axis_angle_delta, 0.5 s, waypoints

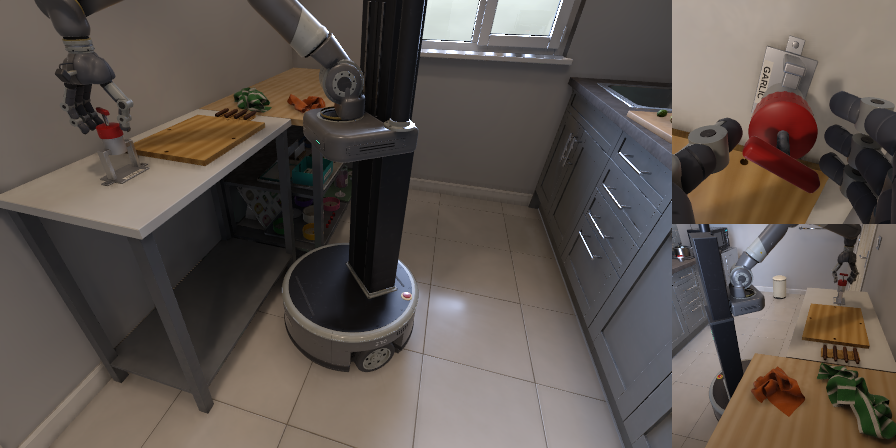R 711 -105 1016, 1 0 -100, 90 -44 1, 71, tips 0 -48 176, 30 46 178, 0 46 178, -30 45 178. Base. Camera 479 989 1315, -32 -76 -56, -93 38 1

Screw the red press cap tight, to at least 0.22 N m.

position: 2.7 2.4 3.1; gripper: 7.0; thumb: 0.0 0.1 0.0; index: 0.0 0.0 0.0; middle: 0.0 0.0 0.0; ring: 0.0 0.1 0.0
base: 0.0 0.0 0.0
